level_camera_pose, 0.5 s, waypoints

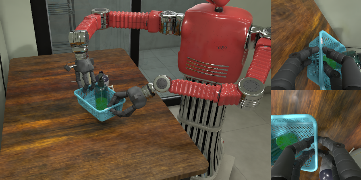R -202 679 1148, 11 98 -13, -65 17 74, 0, tips 19 -8 146, 18 5 147, -18 5 146, -18 -7 146. L -69 690 1000, -85 53 -4, -47 -70 54, 2, tips 18 20 146, 18 1 144, -18 -18 145, -18 2 144. Camera 784, 2 51 86, 100 -3 0
R449670537511598487435517574000t500500500i500500500m500500500r500500500 L483672500415553496453430554002t500500500i500500500m500500500r500500500

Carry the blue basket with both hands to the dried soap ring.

R482672533511598487435518574000t500517492i500476486m500479488r500523487 L515675496415552496454429553000t501484493i500516490m500522491r500483489
